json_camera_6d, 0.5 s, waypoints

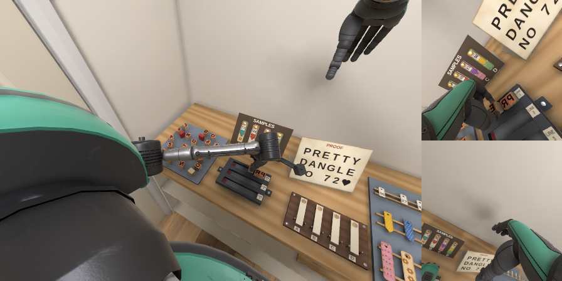R 285 -174 369, 3 67 74, 60 -60 52, 96, tips 15 -12 123, 21 106 124, 4 106 125, -13 107 122, -28 104 102. L 164 97 624, -26 66 71, -50 53 -68, 10, tips 16 -30 124, 15 -63 125, 7 -45 63, -10 -43 56, -22 -42 51. Base. Head 37 46. Camera 1389, -3 -67 -74
{"right": {"position": [0.285, -0.174, 0.369], "rotation": [-0.798, -0.433, 0.419, 0.602, -0.602, 0.524], "gripper": 0.096, "thumb": [0.015, -0.012, 0.123], "index": [0.021, 0.106, 0.124], "middle": [0.004, 0.106, 0.125], "ring": [-0.013, 0.107, 0.122], "little": [-0.028, 0.104, 0.102]}, "left": {"position": [0.164, 0.097, 0.624], "rotation": [0.824, 0.533, -0.193, -0.504, 0.531, -0.681], "gripper": 0.010, "thumb": [0.016, -0.030, 0.124], "index": [0.015, -0.063, 0.125], "middle": [0.007, -0.045, 0.063], "ring": [-0.010, -0.043, 0.056], "little": [-0.022, -0.042, 0.051]}, "base": [0.000, 0.000, 0.000], "head": [0.649, 0.801]}

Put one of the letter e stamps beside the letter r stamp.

{"right": {"position": [0.285, -0.174, 0.369], "rotation": [-0.797, -0.434, 0.421, 0.604, -0.602, 0.523], "gripper": 0.096, "thumb": [0.015, -0.012, 0.123], "index": [0.021, 0.106, 0.124], "middle": [0.004, 0.106, 0.125], "ring": [-0.013, 0.107, 0.122], "little": [-0.028, 0.104, 0.102]}, "left": {"position": [0.168, 0.105, 0.630], "rotation": [0.828, 0.528, -0.190, -0.498, 0.536, -0.682], "gripper": 0.000, "thumb": [0.016, -0.042, 0.120], "index": [0.017, -0.051, 0.121], "middle": [0.007, -0.045, 0.063], "ring": [-0.010, -0.044, 0.056], "little": [-0.021, -0.041, 0.052]}, "base": [0.000, 0.000, 0.000], "head": [0.649, 0.800]}
